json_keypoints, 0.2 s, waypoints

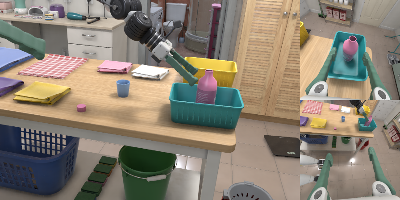R 403 -20 1161, 17 75 -64, 95 4 30, 124. L 682 545 975, 79 5 -61, 7 -100 0, 92. Camera 733 -413 1302, -18 89 -41, 97 22 5
{"right": {"points": [383.1, -109.9, 1237.4, 334.3, -23.0, 1139.2, 471.5, -16.6, 1182.2]}, "left": {"points": [586.9, 538.7, 1048.7, 685.4, 489.2, 975.4, 677.9, 601.1, 975.5]}}

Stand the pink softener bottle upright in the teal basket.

{"right": {"points": [383.4, -109.8, 1237.2, 334.7, -22.9, 1138.9, 472.0, -16.5, 1182.0]}, "left": {"points": [562.3, 538.0, 1081.9, 660.5, 488.0, 1008.5, 653.2, 599.9, 1008.1]}}
